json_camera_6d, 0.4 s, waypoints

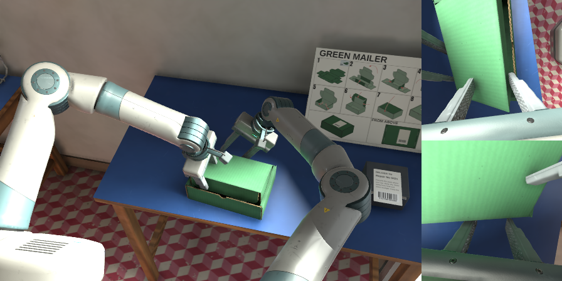R 69 46 1299, -45 50 74, -82 -56 -12, 59. L -7 97 1194, 15 43 89, -32 87 -37, 71. Base. Camera 1080, -6 -64 -76
{"right": {"position": [0.069, 0.046, 1.299], "rotation": [-0.357, 0.661, -0.660, -0.820, -0.560, -0.117], "gripper": 0.059}, "left": {"position": [-0.007, 0.097, 1.194], "rotation": [0.935, 0.232, -0.269, -0.322, 0.872, -0.368], "gripper": 0.071}, "base": [0.000, 0.000, 0.000]}

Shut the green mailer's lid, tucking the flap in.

{"right": {"position": [0.068, 0.046, 1.299], "rotation": [-0.358, 0.658, -0.663, -0.820, -0.561, -0.115], "gripper": 0.059}, "left": {"position": [-0.009, 0.103, 1.189], "rotation": [0.937, 0.224, -0.267, -0.313, 0.879, -0.359], "gripper": 0.079}, "base": [0.000, 0.000, 0.000]}
